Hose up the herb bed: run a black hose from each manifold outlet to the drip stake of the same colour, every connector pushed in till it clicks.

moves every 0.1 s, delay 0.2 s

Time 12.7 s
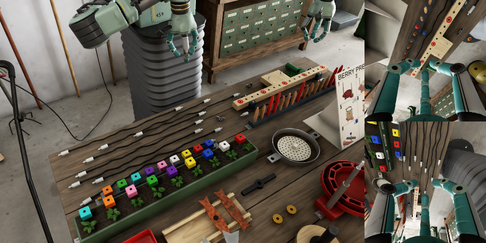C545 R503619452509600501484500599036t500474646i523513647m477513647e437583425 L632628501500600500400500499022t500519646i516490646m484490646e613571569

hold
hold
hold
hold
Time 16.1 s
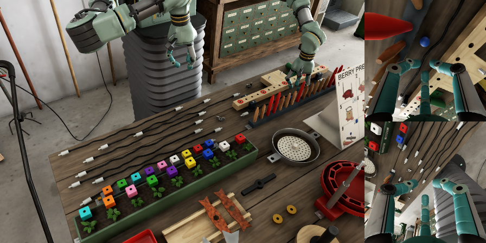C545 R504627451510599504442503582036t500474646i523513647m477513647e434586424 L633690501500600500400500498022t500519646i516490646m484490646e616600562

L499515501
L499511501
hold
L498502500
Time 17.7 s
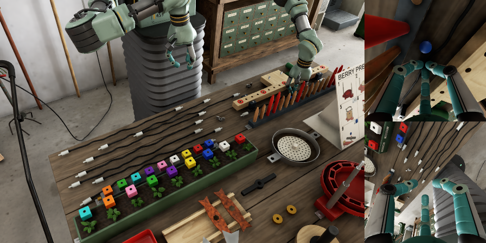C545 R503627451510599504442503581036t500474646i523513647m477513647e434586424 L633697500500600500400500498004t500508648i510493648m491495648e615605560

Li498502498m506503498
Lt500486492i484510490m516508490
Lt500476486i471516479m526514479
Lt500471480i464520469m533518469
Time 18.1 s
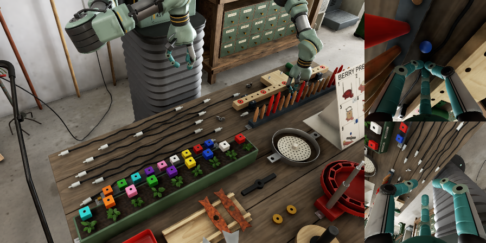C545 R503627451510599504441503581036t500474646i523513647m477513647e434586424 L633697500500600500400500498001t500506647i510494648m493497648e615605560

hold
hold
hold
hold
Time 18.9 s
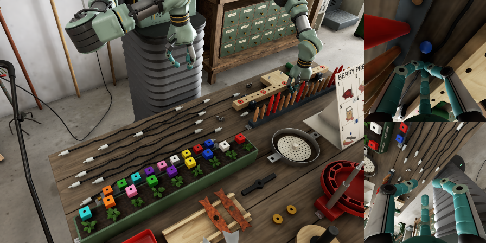C545 R503627451510599504442503581036t500474646i523513647m477513647e434586424 L633698500500600499400500498000t500504647i508494648m494496647e615605560

R500499501
hold
hold
R500499501500497500500 L499500503
R499499501500494500500 L499496503
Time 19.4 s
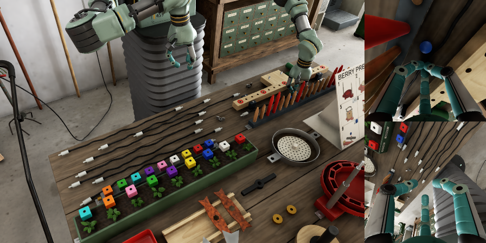C545 R503627451510599504442503581036t500474646i523513647m477513647e434586424 L633698500500600499400500498000t500504647i508495648m494496647e615605560

R499499501500490499500 L499489503
R499499501499488499500 L499479502
R498499501499486499500 L498466501
R498499500499485499500 L498456501
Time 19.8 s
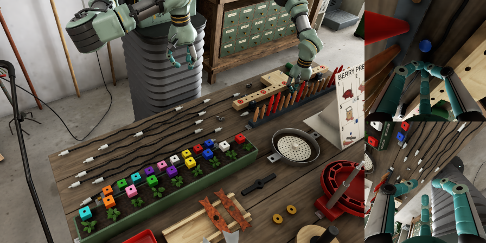C545 R504627451510599505435503576036t500474646i523513647m477513647e434586424 L633696501500600500400500498000t500504647i508495648m494496648e615603561

R498498500500486499500 L497450503
R499498500500489499500 L496447505
L494447509
L491447512
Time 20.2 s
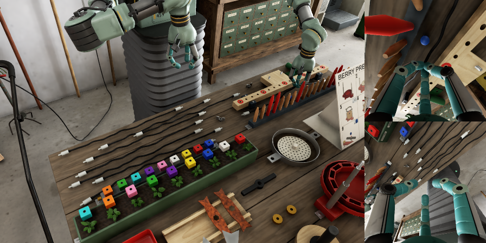C545 R504627451510599506424504565036t500474646i523513647m477513647e433585425 L633682501500600500400500498000t500504647i508495648m494496648e616596565

L489447516e500475521
L488447518e499476522
L487447519e498477523
L487447520e497479523
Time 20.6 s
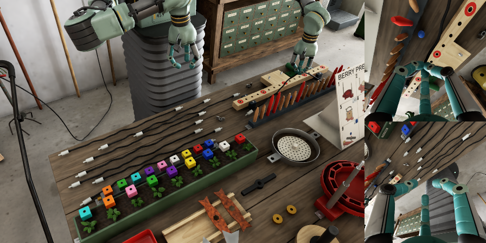C545 R504626451510599506423504563036t500474646i523513647m477513647e433584425 L631666505500600500400500498000t500504647i508495648m494496648e616588572

L487445520
L487443520
L487441520
L487440519
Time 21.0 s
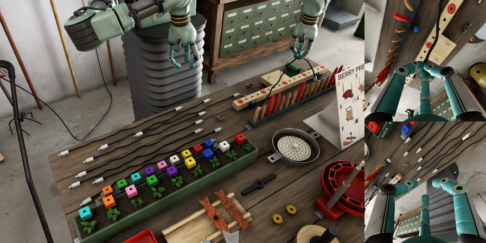C545 R504627451510599506423504563036t500474646i523513647m477513647e433585425 L627649511500600500400500498000t500504647i508495648m494496648e615582581

L489439515
L492438510
L496437505
L496438501
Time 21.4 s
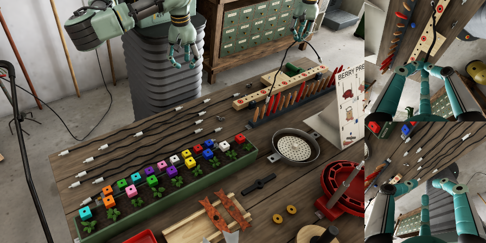C545 R504626451510599506423504563036t500474646i523513647m477513647e433585425 L624631516500600500400500498000t500504647i508495648m494496648e613577586

R498499500500498500500 L492442497
R498499500500496499500 L485449493500499501500
R498499501500493499500 L473461486499499502500
R498499501499490499500 L461473479498498503500
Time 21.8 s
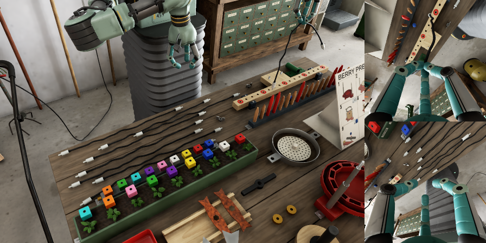C545 R504626451510599506422504562036t500474646i523513647m477513647e433585425 L622613516500600500400500498000t500504647i508495648m494496648e612569584

R499500502499489499500 L452482473498498504500
R501500502499488499500 L447487471498498504500
R504502503500490499500 L446488470498498504500
R507503505500491499500 L445489470497498504500
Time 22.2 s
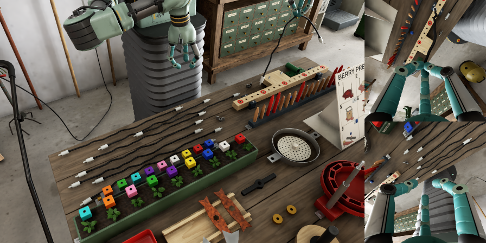C545 R504627451510599506416505553036t500474646i523513647m477513647e433584425 L610606508496600498400496496000t500504647i508495647m494496648e611564578

R508504506500493500500 L445489470497498505500
R509504507500493500500 L446489470497498505500
R508503507500494500500 L446489470497498505500
R508503506500495499500 L446489470497498505500e493490462
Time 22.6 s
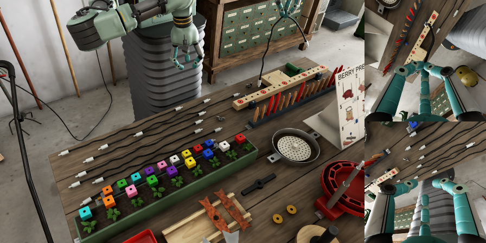C545 R506628452510599507411506546036t500474646i523513647m477513647e436585425 L593603499492600495401492494000t500504647i508495647m494496648e611562569

L445488470497498505500
L445488470498498505500
R500499502 L445488470498498505500
L447489471498498504500
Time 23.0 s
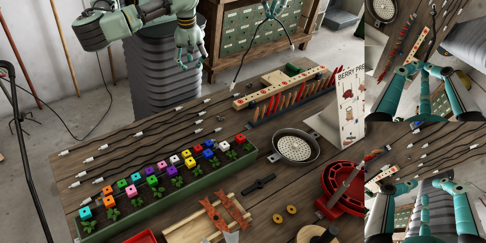C545 R509629454510599508409506542036t500474646i523513647m477513647e438585425 L577600489487599492401487492000t500504647i508495647m494496648e608559557

R499499501 L454491475498498504500
L463492481498499503500
L477494489
L488496495
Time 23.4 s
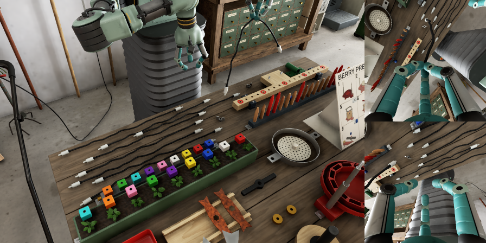C545 R509629454510599508409506542036t500474646i523513647m477513647e438585425 L562597480483598491402482490000t500504647i508495647m494496648e605556546

hold
hold
L499499501
hold
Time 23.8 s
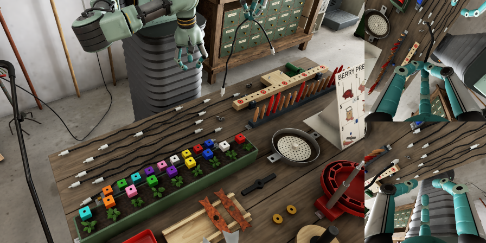C545 R509629454510599508409506542036t500474646i523513647m477513647e438585425 L559596479482598490402481490000t500504647i508495647m494496648e604556543

hold
hold
hold
hold
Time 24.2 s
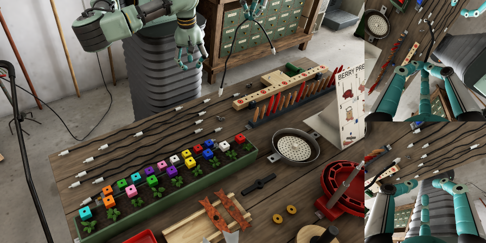C545 R509629454510599508409506542036t500474646i523513647m477513647e438585425 L559596479482598490402481490000t500504647i508495647m494496648e604556543

hold
hold
hold
hold
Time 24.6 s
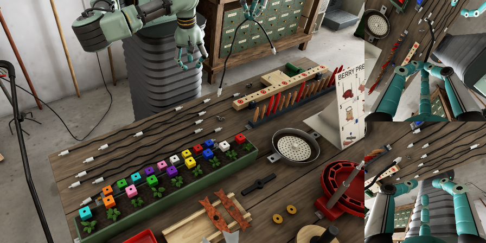C545 R509629454510599508409506542036t500474646i523513647m477513647e438585425 L559596479482598490402481490000t500504647i508495647m494496648e604556543

hold
hold
hold
hold
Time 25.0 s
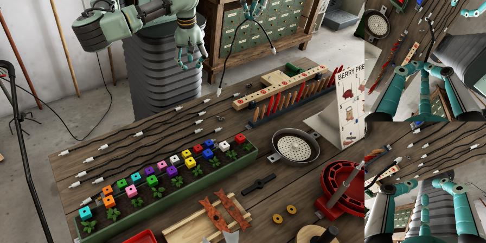C545 R509629454510599508409506542036t500474646i523513647m477513647e438585425 L559596479482598490402481490000t500504647i508495647m494496648e604556543

hold
R509503497501496498500
R521507492502492497500
R539514485504487494500
R551519479505483492500
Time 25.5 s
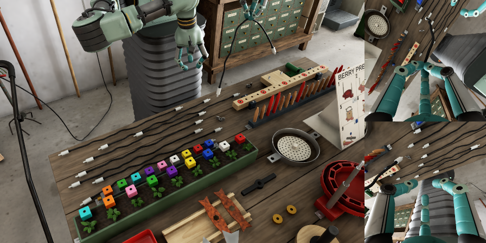C545 R510629453511599508409507540036t500474646i523513647m477513647e438585425 L559596479482598490402481490000t500504647i508495647m494496648e604556543

R556524479506482491500
R553527482505483491500
R539527491503488493500
R524523498
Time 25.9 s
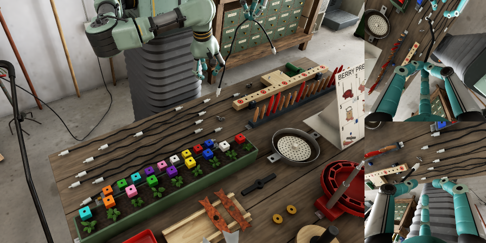C545 R527637447517597518403513522036t500474646i523513647m477513647e449592426 L559597479482598490402481490000t500504647i508495647m494496648e604556543

R511515502500497497500
hold
hold
hold
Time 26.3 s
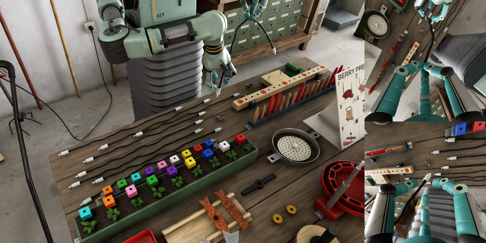C545 R534643446519596520403516517036t500474646i523513647m477513647e453596427 L559596479482598490402481490000t500504647i508495647m494496648e604556544

hold
R500504502
R501511503500501501500 Lt500473481
R503520505
R504525505500501502500
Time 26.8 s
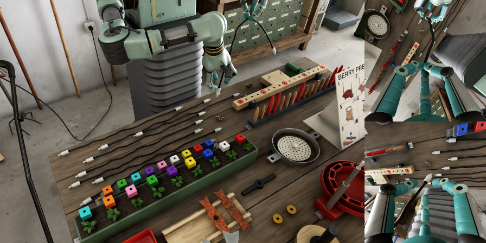C545 R534644447520596520403517517036t500474646i523513647m477513647e453597427 L559596479482598490402481490000t500504647i508495647m494496648e604556543

R504524505
R503519504e506515503
Re503511502
hold
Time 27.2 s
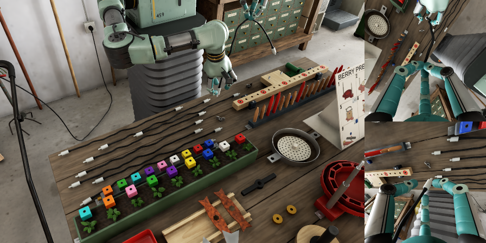C545 R536652448518596520403515517036t500474646i523513647m477513647e455601428 L559596479482598490402481490000t500504647i508495647m494496648e604556543

hold
Rt500503500i496498500m504498500
Rt500511500i490495500m510495500
Rt500507500i495497500m505497500
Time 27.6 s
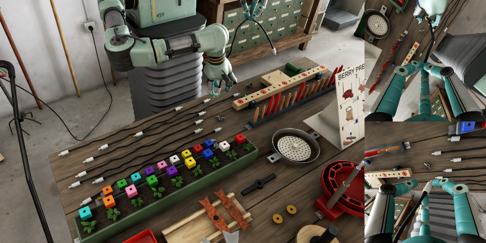C545 R536653448518596520403515517035t500474646i522512647m478512647e455603428 L559596479482598490402481490000t500504647i508495647m494496648e604556543

Rt500508497i489494495m511494495
Rt500502500i497498500m503498500
Rt500507498i491495496m509495496
Rt500516492i480489487m520489487
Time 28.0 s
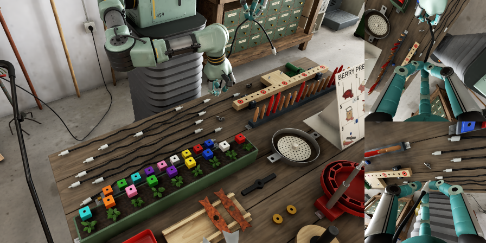C545 R536653448518596520403515517014t500484645i512507645m488507645e455603428 L559596479482598490402481490000t500504647i508495647m494496648e604556543

Rt500526483i469482473m531482473
hold
hold
hold
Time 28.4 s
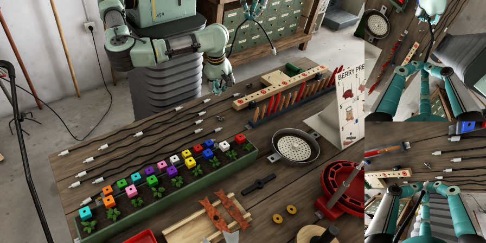C545 R536653448518596520403515517007t500487644i509505644m490507644e455603428 L559596479482598490402481490000t500504647i508495647m494496648e604556543

Rm529482475
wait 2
R499499496500503500500 L498501496499497502500
R499498489500507500500 L497505491499493504500
R499498480500513499500 L496510483500488508500
R499497472501517499500m528481475 L495514476500483511500
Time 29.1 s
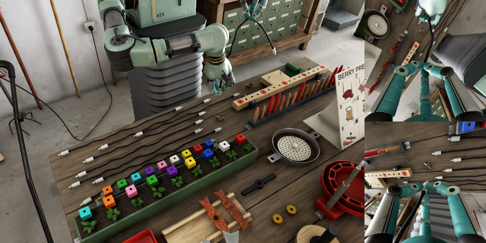C545 R536653448518596520403515518007t500487644i509505644m490507644e455603428 L559596479482598490402481490000t500504647i508495647m494496648e604556543

R499496467501520499500 L495516472500481513500
R499496465501522499500 L494517470500479514500
R501496465501522499500 L494517470500479514500
R503497465500521499500 L494517471500479514500
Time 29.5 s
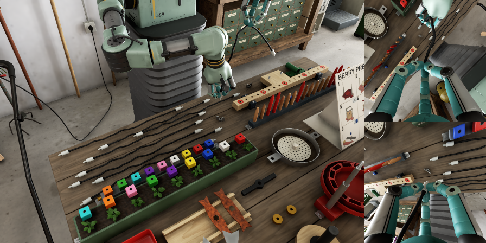C545 R536653439522596517408515535007t500487644i509505644m490506644e452603427 L558601471473595485409470473000t500504647i508495647m494496648e605564539

R510499462500516499500 L493515475501479512500
R518502459500511499500 L492513479503480510500
R526505457 L491511483505480508500
R531507456500503500500 L491510485507481506500
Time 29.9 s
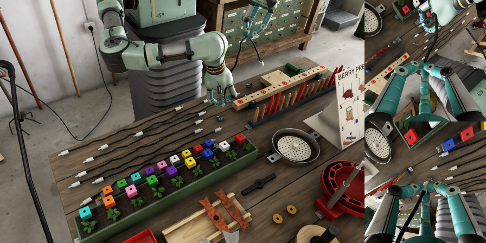C545 R538652427526596513417515554007t500487644i509505644m490506644e453603427 L556606462463591479422458453000t500503647i508495648m494495648e606571535

R531511459 L491509486507481506500
R528514464 L491508487507481505500
R519519475 L490508487507481506500
R511521486t500524484i471485475m527480475 L490507488507481505500
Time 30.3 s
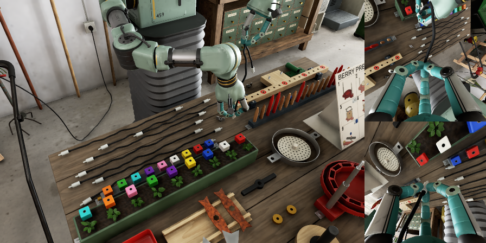C545 R547655415527596513420515557007t500487644i509505644m490506644e464602430 L554609457462590478435457438000t500503647i508495648m494495648e605573532

R503521495 L489507488508481506500
R500518499 L489508487508481506500
R498512500 L490508487508481506500
R498506501 L491508487507481505500
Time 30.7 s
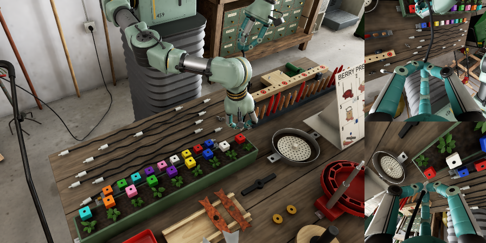C545 R552662408526596512420515557007t500487644i509505644m490506644e474604435 L551613452461589477454459421000t500503647i508495648m494495648e603575527

L492506489506484504500
L493505492505487503500
R498499502 L495502495503492502500
hold
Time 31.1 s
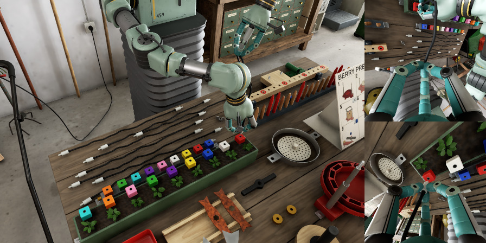C545 R552664408527596512420515557007t500487644i509505644m490506644e474605435 L548615448460589476471463412000t500503647i508495648m494495648e602577525

hold
L499499501
hold
hold
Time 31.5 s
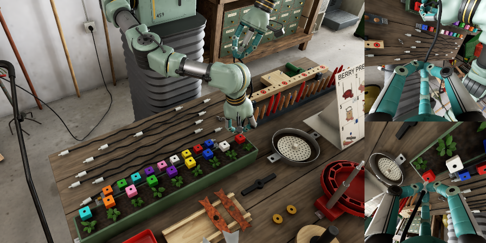C545 R552665408527596512420515558007t500487644i509505644m490506644e474606435 L547616447460588476478465409000t500503647i508495648m494495648e601578523

hold
hold
R498498502 L499499501
R497498503
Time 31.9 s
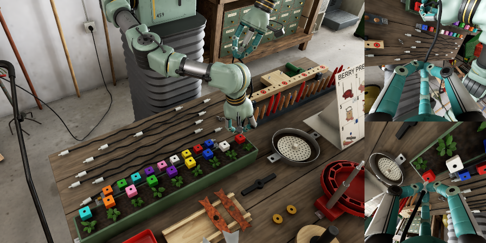C545 R552665408527596512420515558007t500487644i509505644m490506644e474606435 L547616447460588476478465409000t500503647i508495648m494495648e601578523

hold
R497498502
hold
hold
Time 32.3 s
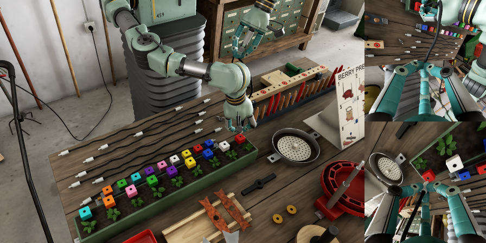C545 R552665409527596512420515557007t500487644i509505644m490506644e473606435 L548616447460588476478465409000t500503647i508495648m494495648e602578523

hold
R500500501499500500500
R500501501m527479475
R501504502
R500505502499500500500
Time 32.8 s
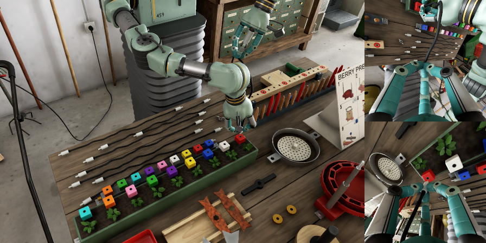C545 R552665408527596511420516557007t500487644i509505644m490506644e473606435 L548616447460588476478465409000t500503647i508495648m494495648e602578523

R500506502
R499506502
R498506501499500499500
R498506501
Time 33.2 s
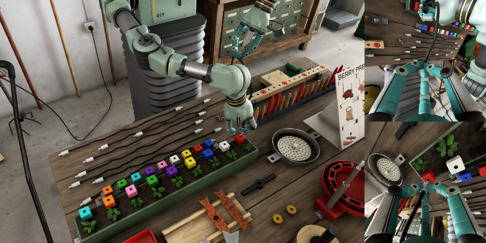C545 R553667408526596511420516557007t500487644i509505644m490506644e474607436 L548616447460588476478465409000t500503647i508495648m494495648e602578523

R498505501
R498504501
R498504502
hold
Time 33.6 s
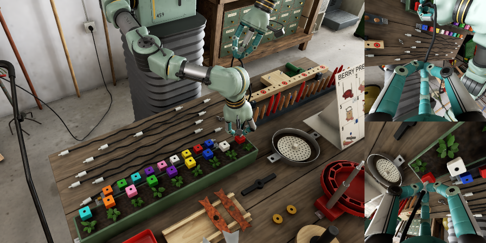C545 R552669408527596510420517557007t500487644i509505644m490506644e473608436 L547616447460588476478465409000t500503647i508495648m494495648e602578523

hold
hold
L499503501
L499506501
R499504502 L499508501
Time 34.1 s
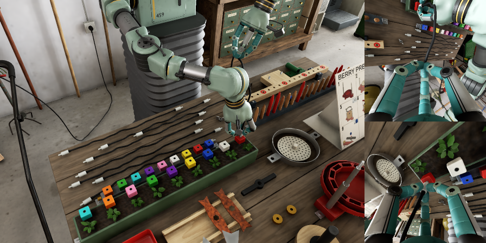C545 R552669408527596510420517557007t500487644i509505643m490506644e473608436 L547616447460588476478465409000t500503647i508495648m494495648e601578523

R499506502 L499507501
R498508502 L499505501
R498510502
R498511502
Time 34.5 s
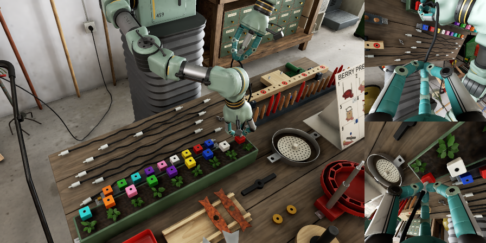C545 R552669408528596510420517557007t500487644i509505643m489505644e474608436 L547619447460588476478465409000t500503647i508495648m494495648e602579524

R498510502t499525483i473485476
hold
hold
L500499499
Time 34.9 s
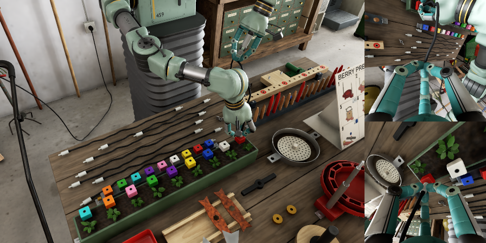C545 R552670408528596510420518557007t500487644i508505643m489505643e474609436 L547619447460588476478465409000t500503647i508495648m494495648e602580524

hold
Rt500524484i473484475m530484474
hold
hold
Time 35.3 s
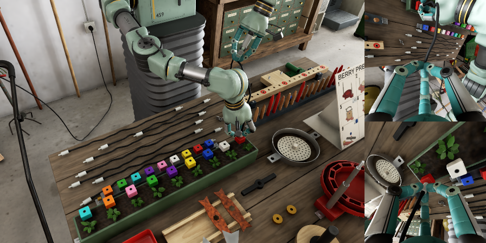C545 R552670408528596510420518557007t500487644i508505643m489505643e474609436 L547619447460588476478465409000t500503647i508495648m494495648e602580523

hold
L500499499
hold
hold
hold
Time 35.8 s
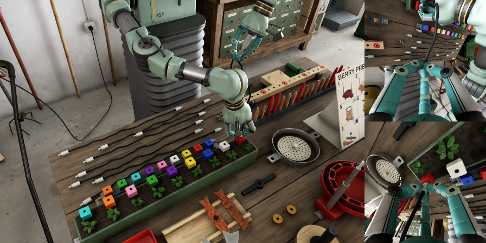C545 R552670408528596510420518557007t500487644i508505643m490506643e474609436 L548619447460588476478465409000t500503647i508495648m494495648e602580523

Ri472484475m529483475
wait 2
R498510503
R498512504
R498514504
R499515504
hold
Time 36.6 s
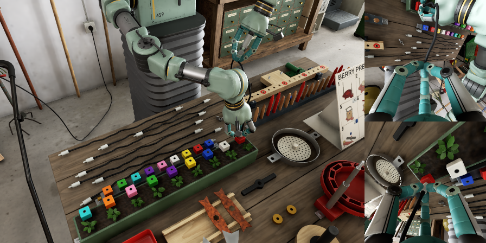C545 R552670408528596510420518557007t500487644i508505643m490506643e473609436 L548619447460588476478465409000t500503647i508495648m494495648e602580523

L500500500
R499514504
hold
hold
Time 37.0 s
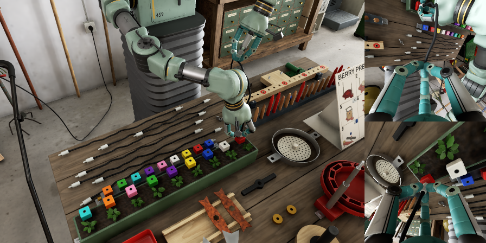C545 R552670408528595509420518557007t500487644i508505643m490505643e474609436 L547619447460588476478465409000t500503647i508495648m494495648e602580523

hold
R499515504
hold
R499516504
R500516504
hold
R500512504
hold
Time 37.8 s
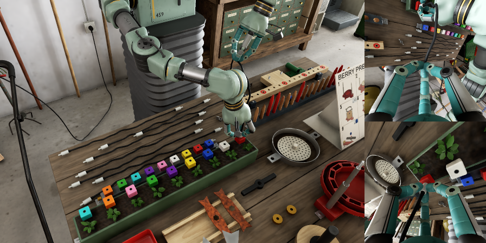C545 R552672408528596510420518557007t500486644i508504642m489505642e474610436 L547619447460588476478465409000t500503647i508495648m494495648e602580523

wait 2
R500511504
R500509504
R500507503
R500504503
R500501502
R500499502
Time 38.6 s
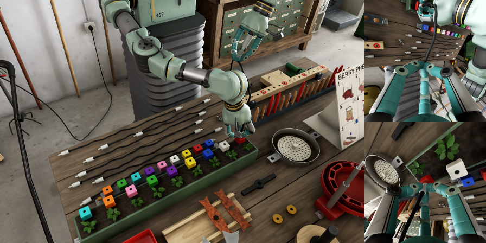C545 R552672408528596509420518557007t500486644i508504642m489505642e474610436 L547619447460588476478465409000t500503647i508495648m494495648e602580523

R499498502
R499497502
R499497502
hold
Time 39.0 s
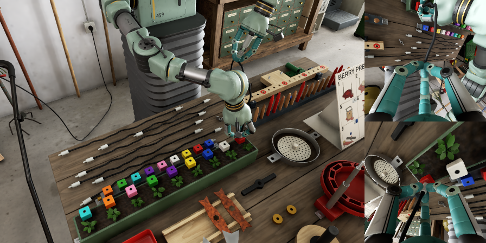C545 R552671408527596510420517557007t500486644i508505643m490505643e474609436 L548619447460588476478465409000t500503647i508495648m494495648e602580523

hold
Rt500513493i484491489m516491489
Rt500501500i499500500m501500500
Rt500499500i501501500m499500500
Rt500497500i502501500m498501500
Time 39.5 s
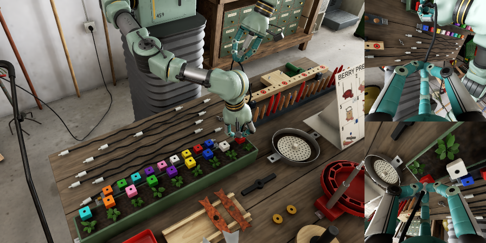C545 R552671408527596510420517557008t500486644i509505643m489506643e474609436 L548619447460588476478465409000t500503647i508495648m494495648e602579524

Rt500497499i502501499m498501499
Rt500497500i502501500m498501500
Rt500499500i502501500
hold
